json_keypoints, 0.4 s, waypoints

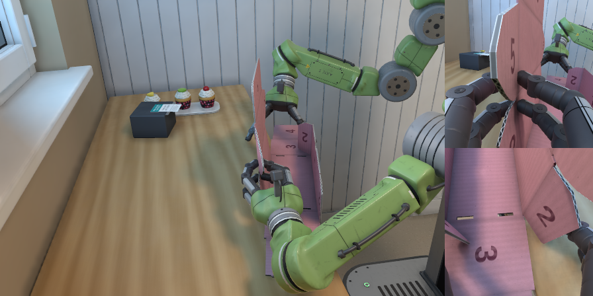R 452 -157 830, 29 61 -73, 93 -35 8, 116, tips 18 -85 141, 18 47 149, -18 78 145, -18 -101 129. L 548 115 899, 5 -99 9, -100 -5 4, 0, tips 19 3 145, 18 -10 145, -18 -9 145, -18 5 145. Base. Camera 685 813 1326, -8 -88 -46, -99 12 -6
{"right": {"points": [417.3, -230.9, 918.0, 388.7, -133.7, 824.6, 515.6, -180.7, 835.4], "thumb": [18.4, -84.6, 141.3], "index": [18.4, 47.3, 148.9], "middle": [-18.4, 78.1, 145.0], "ring": [-18.4, -101.1, 129.4]}, "left": {"points": [541.6, 233.9, 887.9, 537.6, 114.1, 899.5, 557.6, 115.0, 898.7], "thumb": [18.6, 2.9, 144.7], "index": [18.4, -9.6, 144.8], "middle": [-18.4, -8.6, 144.8], "ring": [-18.4, 4.7, 144.7]}, "base": [0.0, 0.0, 0.000]}

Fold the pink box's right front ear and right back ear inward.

{"right": {"points": [417.6, -230.1, 917.5, 407.5, -139.4, 825.5, 498.5, -173.7, 833.4], "thumb": [18.8, -60.9, 152.5], "index": [18.4, 32.6, 146.8], "middle": [-18.4, 74.1, 147.0], "ring": [-18.4, -101.3, 129.6]}, "left": {"points": [540.4, 232.9, 885.6, 537.4, 113.1, 897.6, 557.4, 114.2, 896.9], "thumb": [17.8, -18.4, 131.4], "index": [18.4, 25.7, 121.5], "middle": [-18.4, 27.5, 117.8], "ring": [-18.4, -29.8, 119.5]}}
